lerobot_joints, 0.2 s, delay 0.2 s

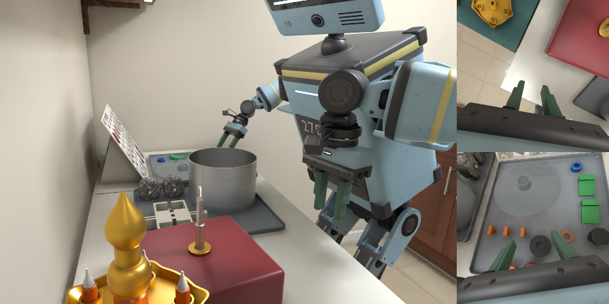R joints 105 139 -116 125 107 -29 -45, 196 -551 865, 59 11 -80, 18 -98 -1, 71. L joints 126 78 -93 134 -83 94 -113, 350 332 1002, 1 -1 -100, 18 -98 1, 34. Torso joints 430. Base. Camera 731 752 1261, -38 -88 -28, -92 39 2
{"right_j1.pos": 104.6, "right_j2.pos": 139.3, "right_j3.pos": -115.5, "right_j4.pos": 125.0, "right_j5.pos": 106.9, "right_j6.pos": -28.6, "right_j7.pos": -45.4, "right_grip.pos": 65, "left_j1.pos": 125.9, "left_j2.pos": 77.8, "left_j3.pos": -93.3, "left_j4.pos": 133.8, "left_j5.pos": -82.5, "left_j6.pos": 93.8, "left_j7.pos": -113.3, "left_grip.pos": 31, "t1.pos": 430.1, "forward.pos": 0.0, "left.pos": 0.0, "turn_left.pos": 0.0}

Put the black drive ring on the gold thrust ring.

{"right_j1.pos": 106.1, "right_j2.pos": 140.2, "right_j3.pos": -117.8, "right_j4.pos": 121.2, "right_j5.pos": 110.5, "right_j6.pos": -29.6, "right_j7.pos": -51.7, "right_grip.pos": 65, "left_j1.pos": 125.5, "left_j2.pos": 77.8, "left_j3.pos": -93.5, "left_j4.pos": 133.8, "left_j5.pos": -82.9, "left_j6.pos": 93.5, "left_j7.pos": -113.3, "left_grip.pos": 31, "t1.pos": 431.9, "forward.pos": 0.0, "left.pos": 0.0, "turn_left.pos": 0.0}
